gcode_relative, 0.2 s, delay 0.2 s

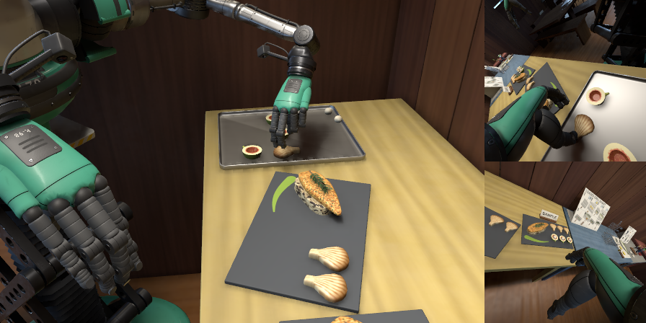R 465 -182 226, 0 0 -100, 100 0 0, 96, tips 15 -12 123, 21 106 124, 4 106 125, -13 107 122, -28 104 102. L 401 405 64, 1 0 -100, -12 99 0, 57, tips 15 -11 124, 24 -83 125, 6 -83 125, -10 -41 66, -21 -39 59. Base. Camera 773 -359 504, -47 72 -51, 85 52 -4

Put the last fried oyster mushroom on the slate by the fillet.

T2 G91 G1 X-0.6 Y-0.5 Z-2.3 A0.0 B0.0 C0.0 S57.1
